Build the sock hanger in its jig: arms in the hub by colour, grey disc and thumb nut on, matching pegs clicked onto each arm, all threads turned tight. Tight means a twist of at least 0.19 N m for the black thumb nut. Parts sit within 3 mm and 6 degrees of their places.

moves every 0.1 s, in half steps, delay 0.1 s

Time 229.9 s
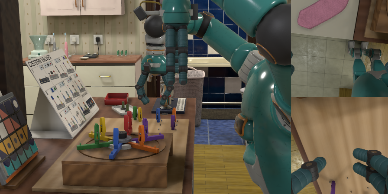C512 R507583620496600500403496526038t500472646i512527647m488527647e554528681 L516540486500600501505499600126t500575645i512426647m488426647e555518434

R542528582502460496500
R542528580502460498500
R539532578500462498500
R537534576500464498500
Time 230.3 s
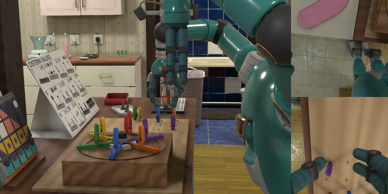C512 R516589638498600499400498497038t500472646i512527647m488527647e572535690 L516540486500600501505499600126t500575645i512426647m488426647e555518434

R531534561502470498500
R522530541502478498500
R511518520502488498500
hold
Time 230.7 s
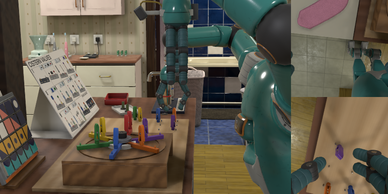C512 R522596651500600500403500475038t500472646i512527647m488527647e586540693 L516540486500600501505499600126t500575645i512426647m488426647e555518434

hold
R498510500500502500500t500505500i500496500m500496500
R498520500500504500500t500506500i500495500m500495500
R500528500500506500500t500506500i500495500m500495500
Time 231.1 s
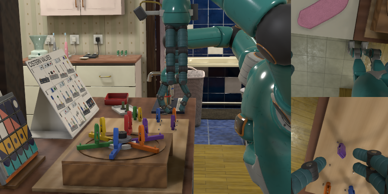C512 R523597652500600500404500474036t500473646i512526647m488526647e586540693 L516540486500600501505499600126t500575645i512426647m488426647e555518434

R500528500t500506500i500495500m500495500
R502524500500504500500t500506500i500495500m500495500
R500518500t500506500i500495500m500495500
R500510500500500500500t500506500i500495500m500495500
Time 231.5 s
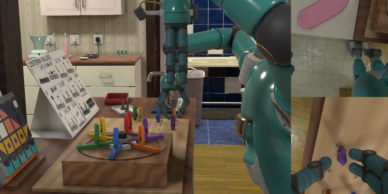C512 R523603652500600500403500477022t500481646i512520647m488520647e586540693 L516540486500600500505500600126t500575645i512426647m488426647e555518434

R500506500t500506500i500495500m500495500
Rt500506500i500495500m500495500
R500500500t500506500i500495500m500495500
Rt500506500i500495500m500495500
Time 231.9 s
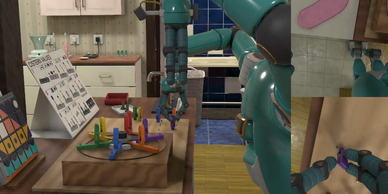C512 R523605652500600500403500477009t500488646i512514647m488514647e586540693 L516540486500600500505500600126t500575645i512426647m488426647e555518434

Rt500501500i500499500m500495500
Rt500503499i500498499m500498499
Rt500510495i500492497m500494497
R500494500t500517491i500487494m500490495
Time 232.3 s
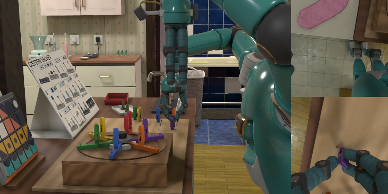C512 R523604652500600500403500477005t500490647i512513647m488511647e586540693 L516540486500600500505500600126t500575645i512426647m488426647e555518434

R500484500t500520489i500484493m500486494
R500472500i500484493m500486494
R500464500
R500462500m500487494
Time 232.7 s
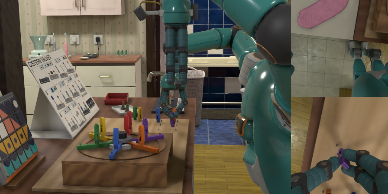C512 R523601652500600500403500477001t500493645i512512647m488510646e586540693 L516540486500600500505500600126t500575645i512426647m488426647e555518434

R500466500
R500480500
Rt500516492i500485494m500489495
Rt500513494i500488495m500492497
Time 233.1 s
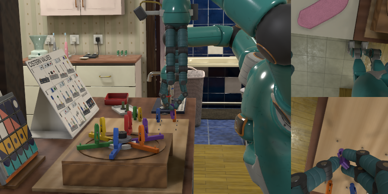C512 R523594652500600500403500477001t500493645i512512647m488509646e586540693 L516540486500600500505500600126t500575645i512426647m488426647e555518434

hold
R498498496t500513494
R495486476500504500500
R492474452500508502500
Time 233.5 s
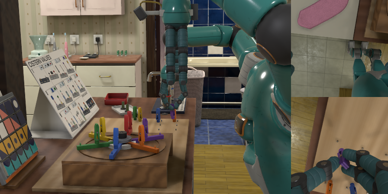C512 R523594652500600500403500477002t500493645i512512647m488510646e586540693 L516540486500600500505500600126t500575645i512426647m488426647e555518434

R489468422498512502500
R486468399498514502500e423468479
R483472389498516502500
R483472387500518504500
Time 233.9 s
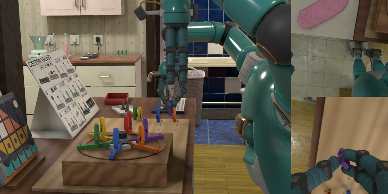C512 R520588636499600499401499485002t500492645i512512647m488510646e574536690 L516540486500600500505500600126t500575645i512426647m488426647e555518434

R483478385498518502500t500515492i500486494m500490495
R483480383498516502500t500515493
R483480385498516504500t500516492i500485494m500489495e413454426
R483482385498518504500i500485493e420452415
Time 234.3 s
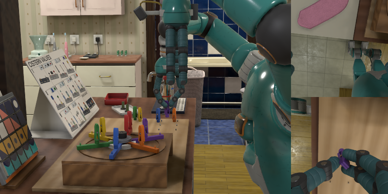C512 R517583611497600499400497497001t500493645i512512647m488510646e553526679 L516540486500600500505500600126t500575645i512426647m488426647e555518434

R483484383498518504500t500517491i500484493m500488495e426456407
R483488383498518502500t500518491i500483493e432464401
R483492387498516502500e442470400
R483496397498514504500
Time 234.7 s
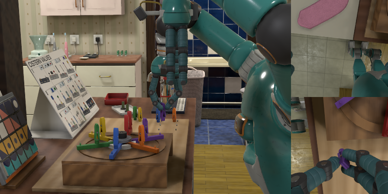C512 R513580586495600500401495510001t500493645i512512647m488509646e536516659 L516540486500600500505500600126t500575645i512426647m488426647e555518434

R489506422498512504500
R494516454498508502500
R497514482
hold
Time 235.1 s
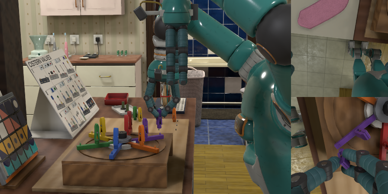C512 R511581569493600500402493519001t500493645i512512647m488510646e528514643 L516540486500600500505500600126t500575645i512426647m488426647e555518434

R500500500
hold
hold
R502500498500502500500
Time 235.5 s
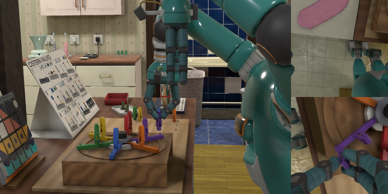C512 R511581568493600499402493519001t500493645i512512647m488510646e527514642 L516540486500600500505500600126t500575645i512426647m488426647e555518434

R506502496498504500500
hold
R500502500
R500504500
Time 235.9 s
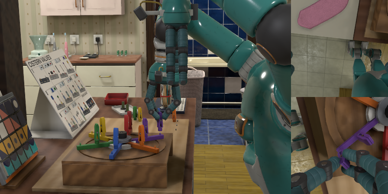C512 R511582568493600498402493521001t500493645i512512647m488510646e527514642 L516540486500600501505500600126t500575645i512426647m488426647e555518434

R500506500
R500508500
R500510500
R500512500t500517491i500482492
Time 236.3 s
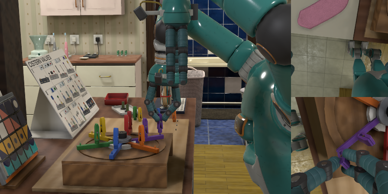C512 R511583568493600498402493521001t500493645i512512647m488510646e527514642 L516540486500600501505500600126t500575645i512426647m488426647e555518434

R498514500
R498520502
R498524502
R498522502
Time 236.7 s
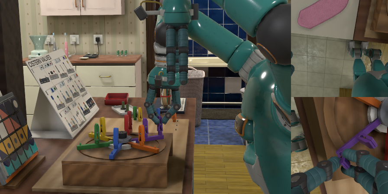C512 R511585568492600498403493521000t500493645i512512647m488509646e526515642 L516540486500600501505500600126t500575645i512426647m488426647e555518434

Rt500518491i500484494m500487495
R498510502
R500504502
R500500502
R500498500
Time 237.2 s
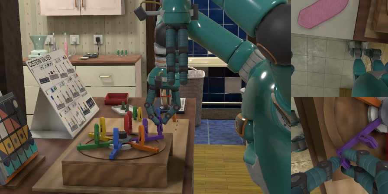C512 R511585568492600498403493521000t500493645i512513647m488509646e526515642 L516540486500600500505500600126t500575645i512426647m488426647e555518434

hold
Rt500513494i500487495m500491496
Rt500512494i500488495
hold
R500500500500502500500
R502500496500506500500
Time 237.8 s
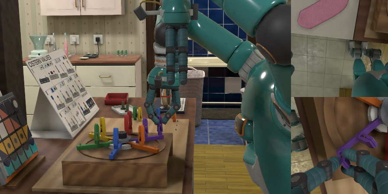C512 R511585568493600498402493521001t500493645i512513647m488509646e526515642 L516540486500600501505500600126t500575645i512426647m488426647e555518434

R504500492500510500500e504488490
R504500492500510500500
R504500492500510500500
R502500492500508500500
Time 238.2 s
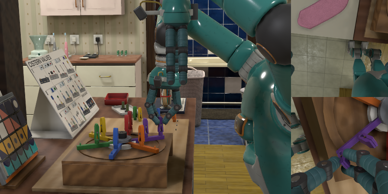C512 R512585566493600499404493527001t500493645i512513647m488509646e527514641 L516539486500600500505500600126t500575645i512426647m488426647e555518434

R502500494500506500500
hold
hold
R500500502500498500500
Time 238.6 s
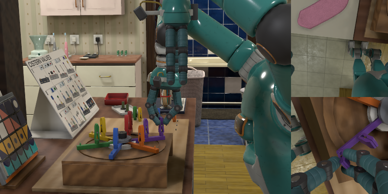C512 R512585565493600499405493531001t500493645i512513647m488509646e526513639 L516540486500600500505500600126t500575645i512426647m488426647e555518434

R498500504500496500500
hold
hold
hold
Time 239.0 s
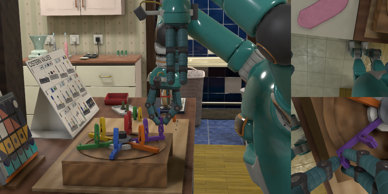C512 R512585566493600499405493529001t500493645i512513647m488509646e526513640 L516540486500600500505500600126t500575645i512426647m488426647e555518434

R498500506500494500500
R496500510500486500500
R497500512500484500500
R497500512500486500500
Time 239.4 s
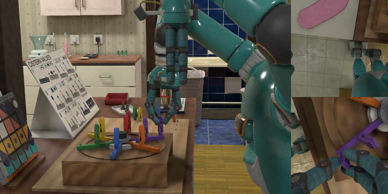C512 R512585567493600499403493525001t500493645i512513647m488509646e527514641 L516540486500600501505499600126t500575645i512426647m488426647e555518434

R496500510500488500500
R496500508500490500500
R496500508500492500500
R496500506500494500500
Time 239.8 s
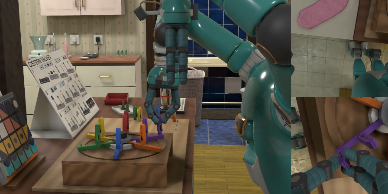C512 R511585569493600498401493516001t500493645i512513647m488509646e527515644 L516540486500600501505499600126t500575645i512426647m488426647e555518434

hold
hold
R500500500
R500500498502502500500
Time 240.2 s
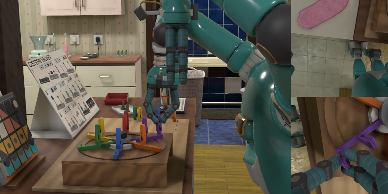C512 R511585570493600497401493513001t500493645i512513647m488509646e527516645 L516540486500600501505499600126t500575645i512426647m488426647e555518434

hold
R500500498500502500500
hold
hold
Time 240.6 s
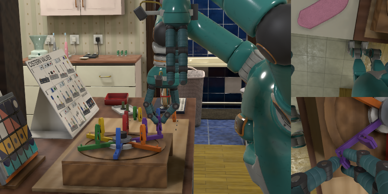C512 R511585569493600498401493514001t500493645i512513647m488509646e527516644 L516540486500600501505500600126t500575645i512426647m488426647e555518434

R500506500t500510495i500490496m500493497
R500510500t500503499i500497499m500498499
Rt500499500i500501500m500501500
R500510502t500498500i500502500m500502500
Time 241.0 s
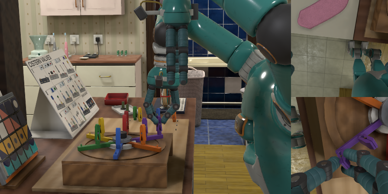C512 R511585569493600498401493514002t500493645i512514647m488510646e527516644 L516539486500600500505500600126t500575645i512426647m488426647e555518434

R500508502t500497500i500503500m500504500
R500498500t500496500i500504500m500505500
R500468500t500485499i500512499m500512500
R500442502t500482500i500513500m500514501
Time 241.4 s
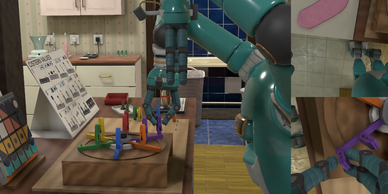C512 R511585569493600498401493514011t500488645i512518647m488514646e526516644 L516540486500600500505500600126t500575645i512426647m488426647e555518434

R497450520500498500500t500486500i500508499
R492474546500494498500e524498541
R483492581500490498500e533514569
R479502609500486498500e542528588
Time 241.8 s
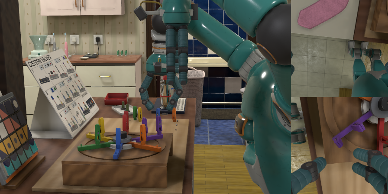C512 R509576576493600498401494511038t500472645i512527646m488526647e530514649 L516540486500600501505499600126t500575645i512426647m488426647e555518434

R477510625502484498500e550538594
R477514627502484498500e556540588
R477518627502486496500e558542580
R475516625502486498500e559538568
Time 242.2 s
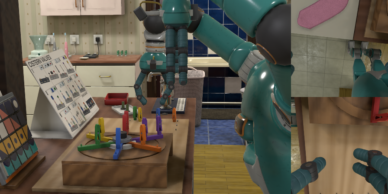C512 R504578603495600497400495500038t500472645i512528646m488527647e541521668 L516540486500600501505499600126t500575645i512426647m488426647e555518434

R475518625502484498500e559536558
R475520625502484498500e556532548
R475520625502484498500
R475522625502484498500
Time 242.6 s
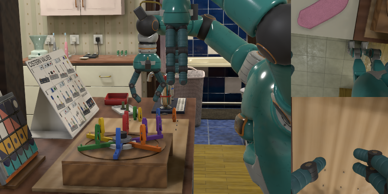C512 R499582630497600498401497489038t500472645i512528646m488527647e554529681 L516539486500600501505499600126t500575645i512426647m488426647e555518434

R477522625502484498500
R477522625502484500500
R475524623504484500500
R475526621504484498500
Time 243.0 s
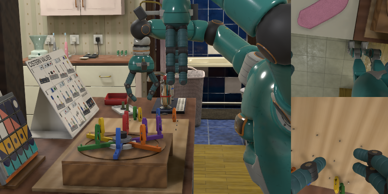C512 R494587657498600498403498478038t500472645i512528646m488527647e563535687 L516540486500600501505499600126t500575645i512426647m488426647e556518434

R475528619502484498500
R477530613502486500500
R484530591502488500500e494502498
R489528563502492500500
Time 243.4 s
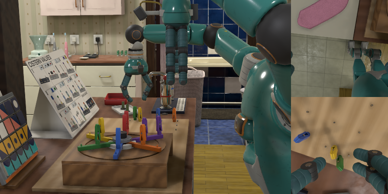C512 R489594682500600499405500468038t500472645i512528646m488527647e564538689 L516540486500600501505499600126t500575645i512426647m488426647e556518434

R493514530502496502500
R498506508
hold
hold
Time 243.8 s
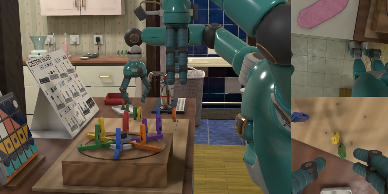C512 R488596688500600500406500465038t500472645i512528646m488527647e563538688 L516540486500600501505500600126t500575645i512426647m488426647e555518434

R500510500500502500500t500504500i500497500m500495500
R498520500500506500500t500505500i500496500
R498528502500510500500i500496500m500494499
R500530500500508500500t500505500i500496500m500494499
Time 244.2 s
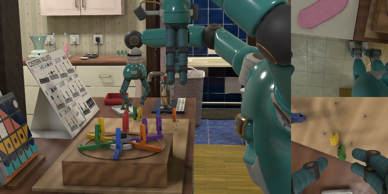C512 R488599688500600500405500468031t500475645i512525646m488523647e563539688 L516540486500600500505500600126t500575645i512426647m488426647e555518434

R500524500500504500500t500505500i500496500m500495500
R500518500t500505500i500496500m500496500
R500510500t500505500i500496500m500496500
R500504500t500504500i500496500m500495500
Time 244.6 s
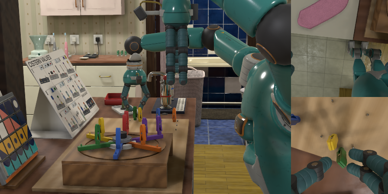C512 R488604688500600500404500471021t500481645i512520646m488517646e563540689 L516540486500600500505500600126t500575645i512426647m488426647e555518434

Rt500504500i500496500
Rt500504500i500496500m500496500
Rt500504500i500496500m500495500
Rt500504500i500496500
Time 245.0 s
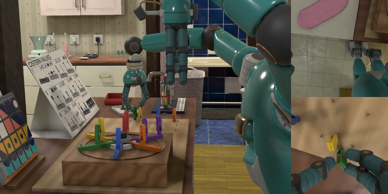C512 R488604688500600500404500470011t500486645i512516646m488512646e563540689 L516540486500600500505500600126t500575645i512426647m488426647e555518434

Rt500504500i500496500m500495500
Rt500504500i500496500m500495500
R500502500t500499500i500501500m500495500
R500500500t500504498i500497499m500498499
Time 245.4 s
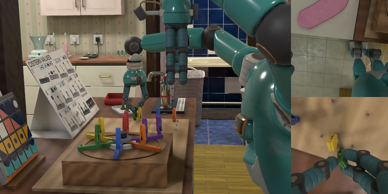C512 R488604688500600500404500470004t500489646i512513647m488508647e563540689 L516540486500600500505500600126t500575645i512426647m488426647e555518434

R500494500t500511494i500492496m500494496
R500486500t500518491i500486494m500490494
R500474500i500485494m500490495
R500464500m500492496
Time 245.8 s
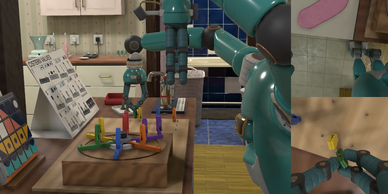C512 R488602688500600500404500470000t500493644i512513646m488503644e563540689 L516540486500600500505500600126t500575645i512426647m488426647e555518434

R500460500i500483493m500495498
R500466500
R500480500
hold
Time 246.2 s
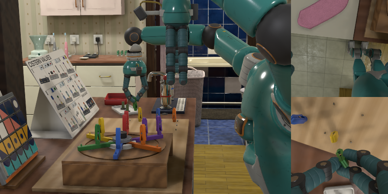C512 R488595688500600500404500471000t500493644i512513646m488502644e563538688 L516540486500600500505500600126t500575645i512426647m488426647e555518434

hold
hold
R492504494498492502500
R481508487494482504500t500514493i500482492
R473516479490472506500
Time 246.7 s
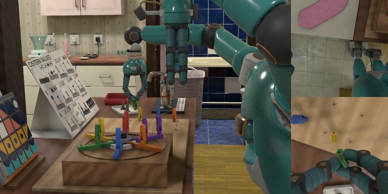C512 R487595688499600499405499468000t500493644i512513646m488502644e563538688 L516540486500600500505500600126t500575645i512426647m488426647e555518434

R469524477488466509500
R471528479488466509500
R475528481488470509500
R485530489492480504500
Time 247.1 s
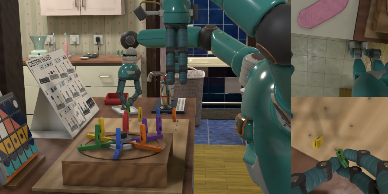C512 R481599683495599491415491448000t500493644i512513646m488502644e559540687 L516540486500600500505500600126t500575645i512426647m488426647e555518434

R494530496496490502500i500481491m500496499
R498518498
hold
R500500500
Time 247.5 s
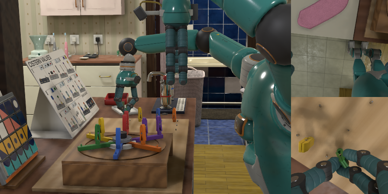C512 R479605682494599486421487440000t500493644i512513646m488502644e557542687 L516540486500600500505500600126t500575645i512426647m488426647e555518434

hold
hold
R500502500
R500504500
hold
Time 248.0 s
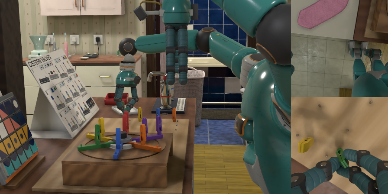C512 R479605682494599487421487440000t500493644i512513646m488502645e557542687 L516540486500600501505500600126t500575645i512426647m488426647e555518434

hold
R500508500t500507497i500490496m500498500
R500512500t500500501i500499500m500500501
R500514500t500498500i500501500m500502500
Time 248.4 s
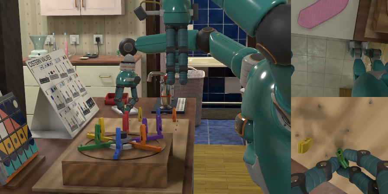C512 R479605681494599486421487440000t500493644i512513646m488502645e557542687 L516540486500600501505499600126t500575645i512426647m488426647e555518434

Rt500497500i500502500m500503500
Rt500497499i500503499m500504499
R500496500t500492500i500508500m500513501
R502484502t500487501i500511500m500517501
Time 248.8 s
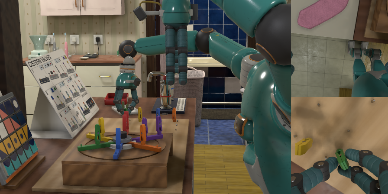C512 R479607681494599487421487440005t500489644i512516646m488505644e557542687 L516540486500600500505500600126t500575645i512426647m488426647e555518434

R500474502i500507500
R500470502i500501500m500509501e502484496
R500470502e500486496
R500480500t500499500
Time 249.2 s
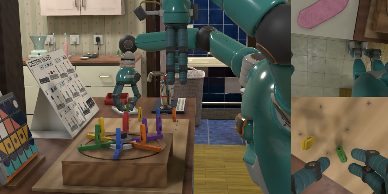C512 R479601682494599487421487440028t500477645i512524646m488521646e558540687 L516540486500600500505500600126t500575645i512426647m488426647e555518434

hold
hold
hold
R500496498504504498500t500495500i500504500m500505500
R498492496510508496500
